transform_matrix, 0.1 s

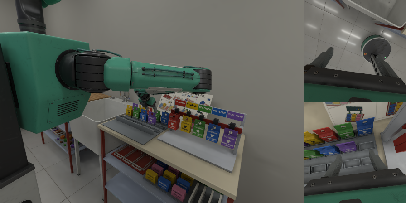R 583 -250 150, 56 -13 -82, -24 -97 -1, 70. L 401 502 375, 0 0 -100, 0 -100 0, 110. Base. Camera -275 -592 481, 89 35 -28, 38 -92 6
right matrix: 0.793 -0.241 0.559 0.583 -0.200 -0.970 -0.134 -0.250 0.575 -0.006 -0.818 0.150; gripper: 0.070
left matrix: 1.000 0.000 -0.002 0.401 0.000 -1.000 -0.003 0.502 -0.002 0.003 -1.000 0.375; gripper: 0.110
base: 0.000 0.000 0.000

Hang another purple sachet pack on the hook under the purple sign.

right matrix: 0.796 -0.234 0.558 0.599 -0.193 -0.972 -0.132 -0.226 0.574 -0.002 -0.819 0.133
left matrix: 1.000 0.000 -0.002 0.401 0.000 -1.000 -0.004 0.503 -0.002 0.004 -1.000 0.375
base: 0.000 0.000 0.001
